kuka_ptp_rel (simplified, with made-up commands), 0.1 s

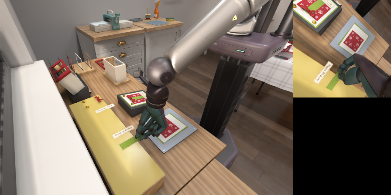R joints -31 71 -39 74 -127 -44 -21, 670 62 76, 71 -2 -71, -71 1 -71, 0, tips 15 40 124, 23 52 124, 6 52 124, -10 40 58, -21 41 53. Torso joints 773. Base. Camera 855 337 486, -49 -63 -60, -79 62 0

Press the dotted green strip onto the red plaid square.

PTP_REL {A1 -0.22, A2 -0.86, A3 -0.48, A4 0.31, A5 -0.35, A6 -0.68, A7 0.12}
